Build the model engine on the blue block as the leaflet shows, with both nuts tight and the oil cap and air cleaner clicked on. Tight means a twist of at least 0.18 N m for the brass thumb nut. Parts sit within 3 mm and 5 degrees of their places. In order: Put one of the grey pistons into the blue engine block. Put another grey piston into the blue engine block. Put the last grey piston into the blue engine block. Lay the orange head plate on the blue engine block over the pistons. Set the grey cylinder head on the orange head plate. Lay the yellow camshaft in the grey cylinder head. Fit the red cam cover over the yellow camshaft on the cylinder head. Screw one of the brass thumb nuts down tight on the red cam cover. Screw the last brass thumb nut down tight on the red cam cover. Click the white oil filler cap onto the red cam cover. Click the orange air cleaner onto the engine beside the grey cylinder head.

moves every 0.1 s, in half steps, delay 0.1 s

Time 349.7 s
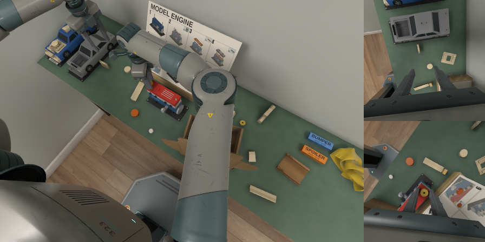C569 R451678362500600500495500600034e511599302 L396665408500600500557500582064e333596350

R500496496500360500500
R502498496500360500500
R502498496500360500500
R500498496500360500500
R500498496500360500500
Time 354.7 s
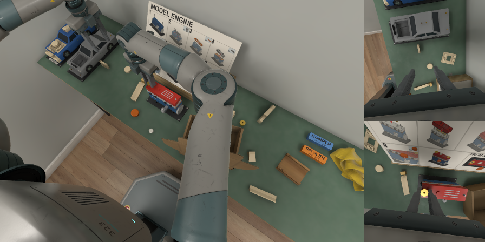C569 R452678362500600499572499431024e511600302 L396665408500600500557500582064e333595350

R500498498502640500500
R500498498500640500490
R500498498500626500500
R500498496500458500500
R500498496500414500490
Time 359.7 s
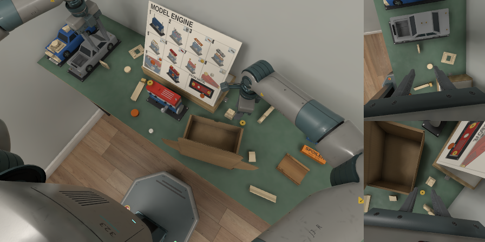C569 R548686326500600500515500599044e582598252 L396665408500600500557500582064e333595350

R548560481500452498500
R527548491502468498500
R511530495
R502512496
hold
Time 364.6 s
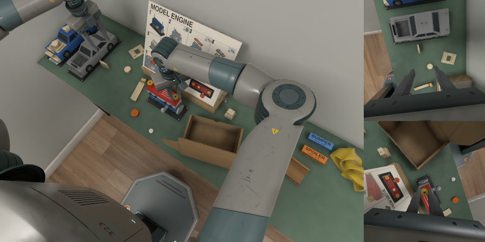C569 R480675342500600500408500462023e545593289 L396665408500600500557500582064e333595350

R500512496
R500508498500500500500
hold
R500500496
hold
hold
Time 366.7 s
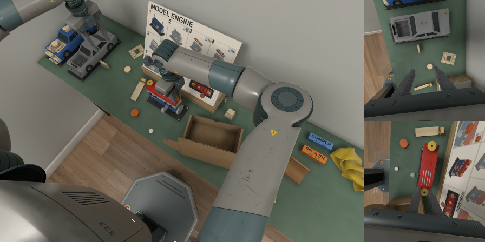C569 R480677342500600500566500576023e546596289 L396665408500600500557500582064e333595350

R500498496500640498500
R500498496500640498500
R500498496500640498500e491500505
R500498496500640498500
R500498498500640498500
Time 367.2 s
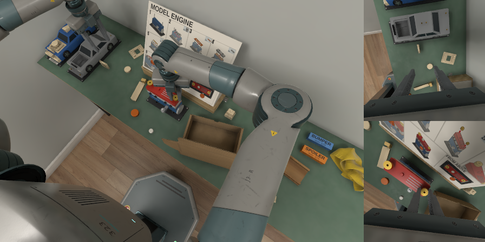C569 R480677342500600500598500479023e546597288 L396665408500600500557500582064e333595350

R500498498500640498500
R500498498500640498500
R502498498500640498500
R502498498500640498500
R502498498500634498500e496506502
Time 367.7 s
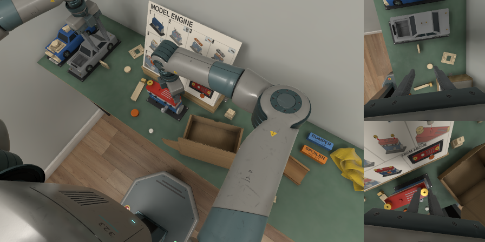C569 R480677342500600500529500404023e545598289 L396665408500600500557500582064e333595350

R502498496500564500500
R502500496500472500511
R502498496500400500500
R502498496500370500500
R500498496500362500500
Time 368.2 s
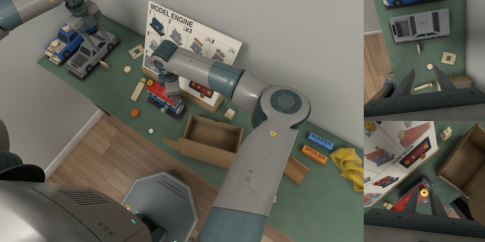C569 R480677342500600500524500403034e546598288 L396665408500600500557500582064e333595350

R500498496500360500500
R500498496500360500500
R500498498500360500500
R500498498500360500500
R500498498500360500500
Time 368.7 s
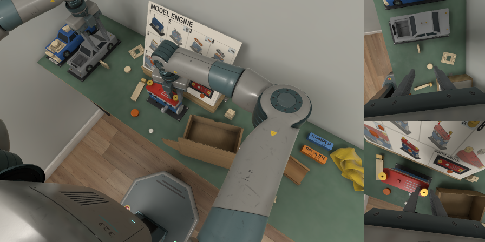C569 R480677342500600500596500473034e545597289 L396665408500600500557500582064e333595350

R500498496500360500500
R500498496500360500500
R500498496500360500500
R502498498500360500500
R502498498500360500500
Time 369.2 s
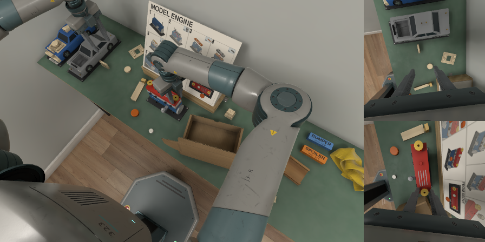C569 R480677342501600500570499571034e545596289 L396665408500600500557500582064e333595350

R500498498500360500500
R500498496498360500500
R500498496498360500500
R500498496498360500500
R500498498500360500500
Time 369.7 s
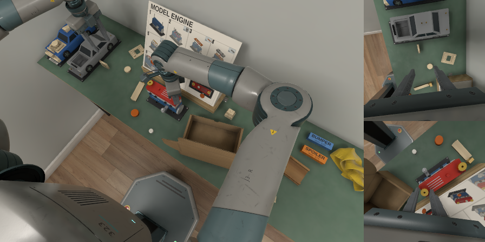C569 R480677342501600500471500596034e545596289 L396665408500600500557500582064e333595350

R500498498500360500500
R500498496500360500500
R500498496500360500500
R500498496500360500500
R502498498498360500500
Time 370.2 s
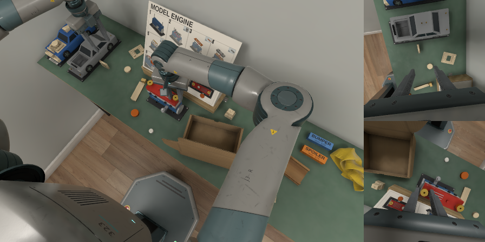C569 R480677342500600500402500521034e545595289 L396665408500600500557500582064e333595350

R502498496498418500500
R500498496500510500500e498496502
R500498496502590500483
R500498498502628500500
R502496498500638500500
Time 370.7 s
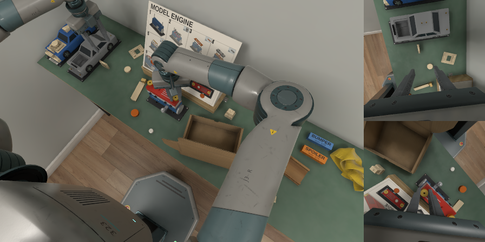C569 R480677342500600500400500507024e545595289 L396665408500600500557500582064e333596350

R502496498500640500500
R502496498500640500500
R502496498502640500490
R502496498502640500500
R502496498500640500500
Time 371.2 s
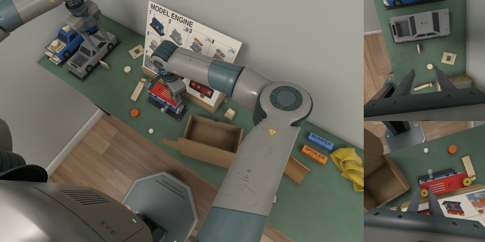C569 R480677342500600500457500590023e545595289 L396665408500600500557500582064e333596350

R504496496500642500500
R504496496500642498500
R504496496500640498500
R502496496500640498500
R502496496500640498500
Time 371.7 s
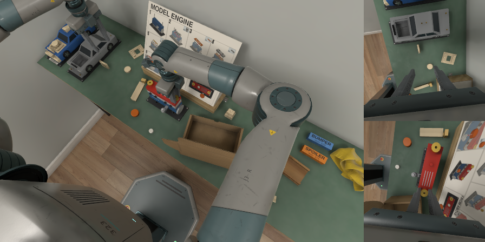C569 R480677342500600500559500581023e545596289 L396665409500600500557500582064e333596350

R503496494500640498500
R503496494500640498500
R503496494500640500500
R503496494500640500500e496498502
R501496494500640498500
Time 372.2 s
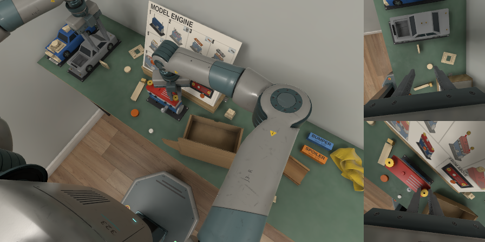C569 R480677343500600500599500488023e546597289 L396665409500600500557500582064e333596350

R501496494500640498500
R501496494500640500500
R501496494500640500500
R501496494500640500500
R500496496500640500500
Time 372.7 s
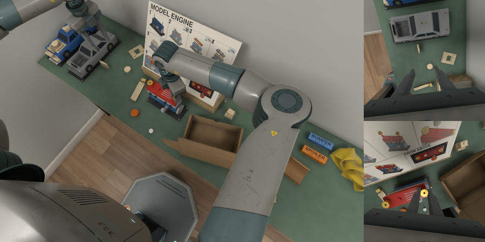C569 R480678342500600500537500407023e546598288 L396665408500600500557500582064e333595350

R498496496500620500500
R498496496500574500500
R498496496500532500500
hold
hold
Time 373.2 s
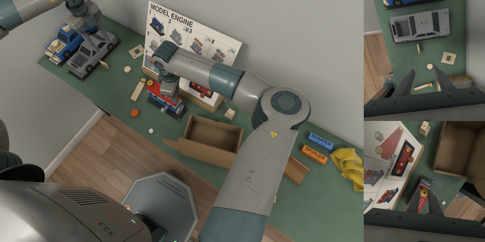C569 R480678342500600500474500404023e546599288 L396665408500600500557500582064e333595350

hold
R500496496500452500511
R500496496500406500500
R500496498500372500500
R500498498498362500500
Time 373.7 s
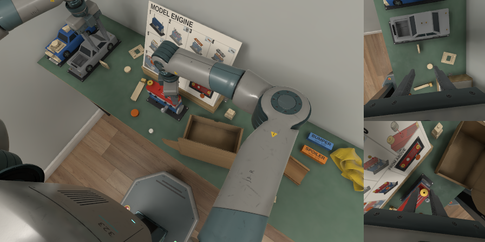C569 R480677342500600500507500400034e546599288 L396665408500600500557500582064e333595350

R500498498498360500500
R500498496500360500500
R502498496500360500500
R502498496500360500500
R500498496500360500500
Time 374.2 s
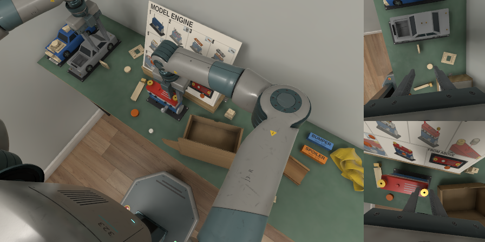C569 R480677342501600500591499458034e545598289 L396665408500600500557500582064e333595350

R500498496500360500500
R500498498500360500500
R500498498500360500500
R500498498500360502500
R500498496500360502500
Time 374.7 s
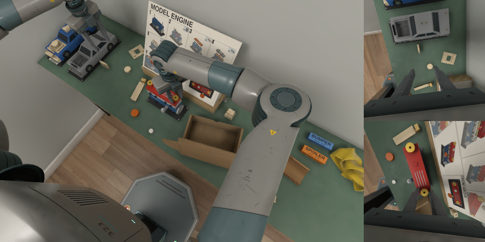C569 R480677342501600500581499559034e545597289 L396665408500600500557500582064e333595350

R502498496500360500500e498490502
R502498496500360500500
R500498498500360500500
R500498498500360500500
R500498498500360500500
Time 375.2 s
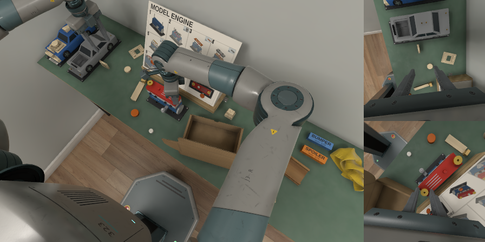C569 R480677342500600500488500599034e545595289 L396665408500600500557500582064e333595350

R500498496500360500500
R500498496500360500500
R500498496500360500500
R500498496500360500500
R500498496500360500500
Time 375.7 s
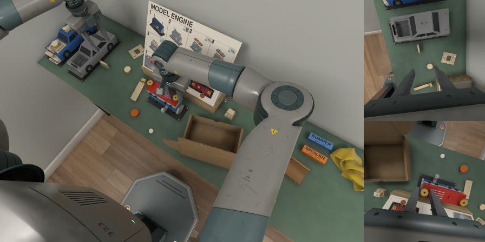C569 R480677342500600500407500537034e545595289 L396665408500600500557500582064e333595350

R500498498500366500500
R500498498500436500500
R500498498500528498483
R500498496500600498500
R500498496500632500500e496502502
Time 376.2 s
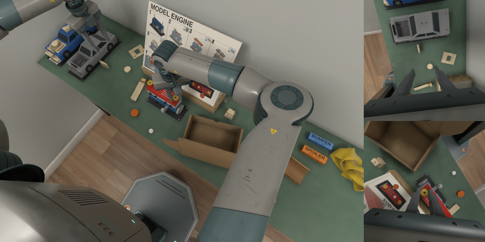C569 R480677342500600500400500491025e545595289 L396665408500600500557500582064e333595350

R502498496500640500500 Le508502505
R502498496500640500500e498502502
R502498496500640500490
R502498496500640500500
R500498496500640500500
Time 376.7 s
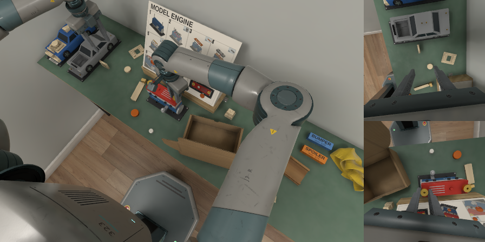C569 R480677342500600500443500582025e545595289 L395665408500600500557500582064e333595350

R500498496500640498500
R500498496500640498500
R500498496500640498500
R502498496502640500500
R502498496502640500500
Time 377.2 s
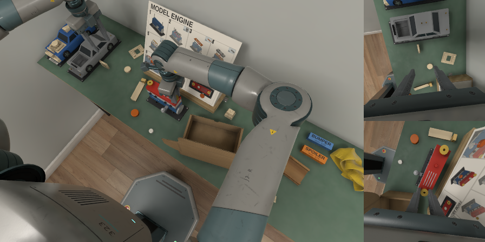C569 R480677342500600500544500590025e545596289 L396665408500600500557500582064e333595350

R502498496502640500500
R502498496500640500500e494504503
R500498496500640500500
R500498496500640498500
R500498496500640498500
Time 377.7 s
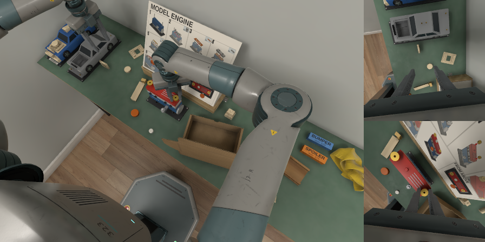C569 R480677342500600500600500505025e546597288 L396665408500600500557500582064e333594350

R500498496500640500500
R502498496500640500500
R502498496500640498500
R502498496500642500500e498504502
R502498496500642500500
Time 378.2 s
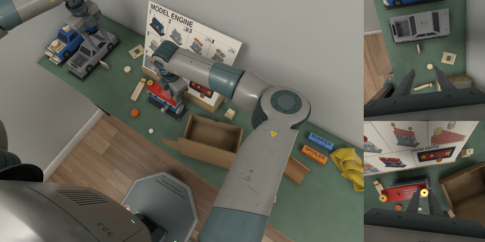C569 R480678342500600500553500415025e546599288 L396665408500600500557500582064e333594350

R500498496500640500500
R500498496500580500500
R500498496500488500500
R500498496500410500510
R500498496500374500509
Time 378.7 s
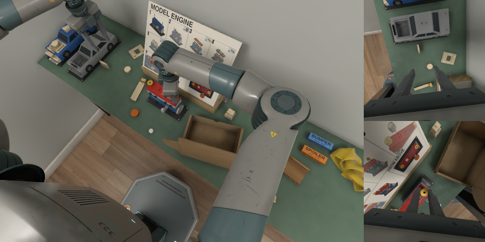C569 R480678342500600500501500400025e546599288 L396665408500600500557500582064e333595350

R500498496500362500500
R500498498500360500500
R500498498500360500500
R500498498500360500500
R500498496500360500500
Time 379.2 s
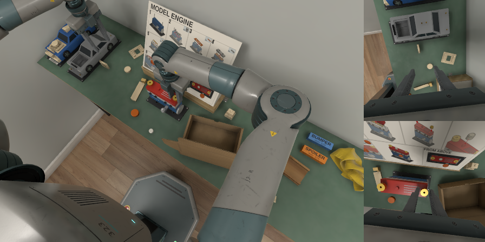C569 R480678342500600500586500450034e545598288 L396665408500600500557500582064e333595350

R502498496500360500500
R502498496500360500500e496488504
R502498498500360500500
R500496498500360500500
R500498498500360500500
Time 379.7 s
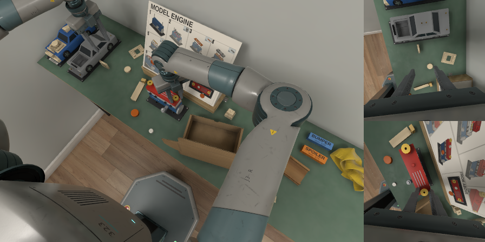C569 R480678342501600500586500551034e545596289 L396665408500600500557500582064e333595350

R500498496500360500500
R500498496500360502500
R500498496500360502500
R500498496500360500500
R500498496500360500500
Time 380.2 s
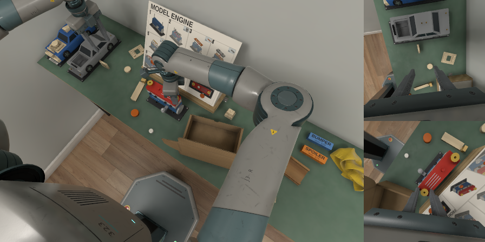C569 R480677342500600500496500600034e545595289 L396665408500600500557500582064e333595350

R500498498500360500500
R500498498500360500500
R500498498500360500500
R500498496500360500500
R500498496500360500500
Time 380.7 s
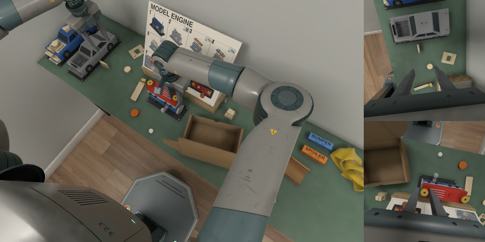C569 R480677342500600500411500545034e545595289 L396665408500600500557500582064e333595350

R500498496500360500500e491494505
R502498498500380500500 Le506504503
R500498498500426500500
R500500496500468500500
hold
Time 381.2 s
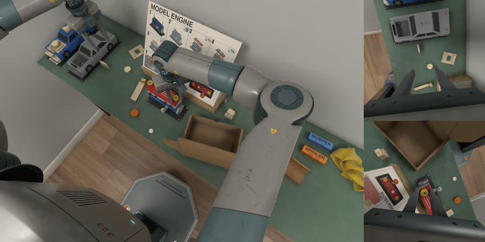C569 R480678342500600500407500463034e545594289 L396665408500600500557500582064e333595350

hold
hold
R500498496500548500483
R500498498500594500500
R500498498500628500500
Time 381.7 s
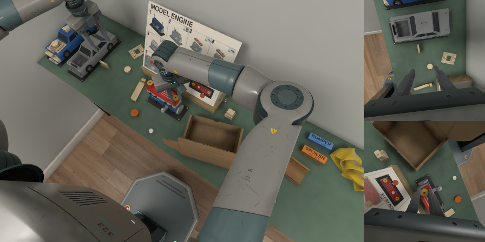C569 R480677342500600500403500475024e545594289 L396665408500600500557500582064e333595350

R500498498502638500500
R502498498502640498500e498498502
R502498498500640498490 Le508502505
R502498498500640500500
R502498498500640500500
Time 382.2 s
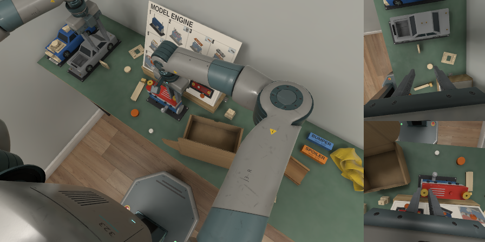C569 R480677342500600500430500571024e545594289 L396665408500600500557500582064e333596350

R502498496502640500500
R502498496502640500500
R502498496500640500500
R502498496500640500500
R502498496500640500500
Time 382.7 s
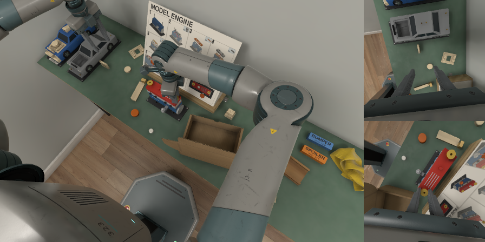C569 R480678342500600500528500596024e545595289 L396665408500600500557500582064e333595350

R502498496500642500500
R502498496500642500500
R502498496500640500500
R502498496500640500500
R502498496500640498500
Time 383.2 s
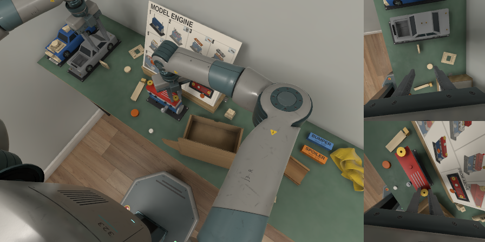C569 R480678342500600500598500521024e545596289 L396665408500600500557500582064e333595350

R500498496500640498500
R500498496500640500500
R500498496500640500500
R500498496500640500500
R500498496500640500500
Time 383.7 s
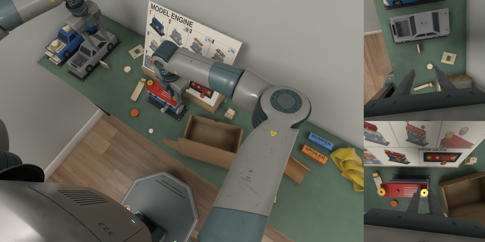C569 R480678342500600500566500425024e546598288 L396665408500600500557500582064e333595350

R500498496500640500500
R500498496500634500500
R500498496500564500500
R500498496500472500510e496492504
R500498496500400500500
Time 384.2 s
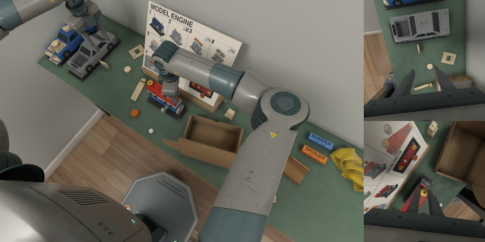C569 R480678342500600500490500401024e546600288 L396665408500600500557500582064e333595350

R500498496500368500500
R500498498500362500500
R500498498500360500500
R500498498500360500500
R500498496500360500500
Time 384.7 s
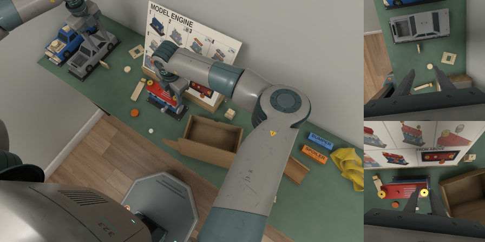C569 R480678342500600500577500436034e545598289 L396665408500600500557500582064e333595350

R502498496500360500500
R502498496500360500500
R500498498500360500500
R500498498500360500500
R500498498500360500500
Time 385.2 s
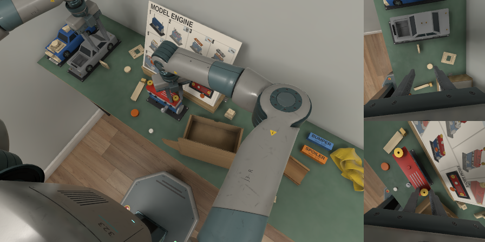C569 R480678342501600500593499536034e545597289 L396665408500600500557500582064e333595350

R500498496500360500500
R500498496500360500500
R500498496500360500500
R502498498500360500500
R502498498498360500500
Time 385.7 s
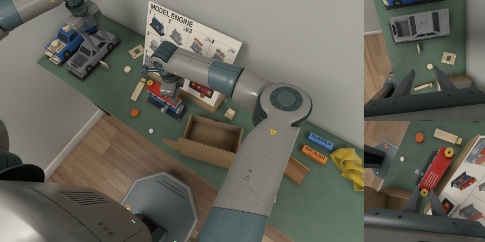C569 R480678342501600500513499599034e545596289 L396665408500600500557500582064e333595350

R500498496498360500500e494494503
R500498496498360500500
R500498496500360500500
R500500496500360500500
R500498498500360500500
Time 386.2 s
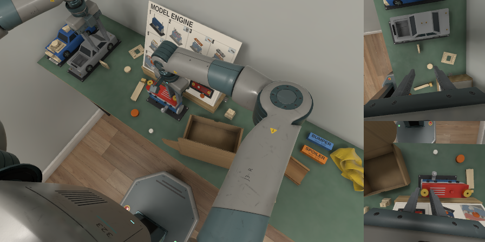C569 R480678342501600500420500559034e545595289 L396665408500600500557500582064e333594350

R500498498500360500500
R500498498500360500500
R500498496500420500500
R500498496500512500500
R500498496500590500483
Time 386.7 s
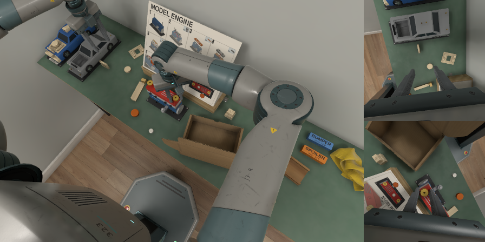C569 R480678342500600500403500476034e545594289 L396665408500600500557500582064e333594350

R500498498500626500500
R502498498500638500500
R502498498502640500500e496500504
R502498498502640500500
R502498498502640500490
